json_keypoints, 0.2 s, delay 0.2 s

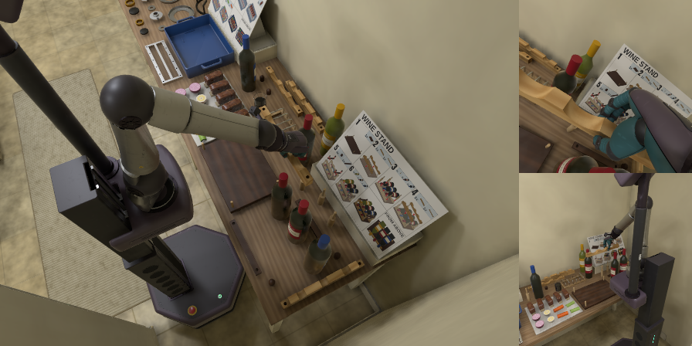R 499 -67 332, 1 5 -100, 100 0 1, 19, tips 16 28 124, 24 61 126, 6 62 125, -10 43 56, -22 41 51. Base. Camera 162 -558 1255, 20 44 -87, 90 -44 -2
{"arm": {"points": [497.8, -73.1, 451.4, 479.7, -67.2, 331.4, 518.4, -67.3, 331.8], "thumb": [15.8, 27.8, 124.3], "index": [24.3, 61.3, 125.8], "middle": [6.4, 61.6, 124.7], "ring": [-9.9, 42.9, 56.0], "little": [-21.8, 41.4, 51.1]}, "base": [0.0, 0.0, 0.000]}

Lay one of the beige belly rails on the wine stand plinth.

{"arm": {"points": [505.6, 18.3, 381.7, 494.3, 26.3, 261.9, 518.3, 26.3, 262.1], "thumb": [18.5, 49.7, 117.3], "index": [22.0, 48.8, 121.5], "middle": [6.2, 53.4, 121.5], "ring": [-10.0, 42.3, 56.2], "little": [-21.1, 40.6, 51.9]}, "base": [0.1, 0.1, 0.000]}
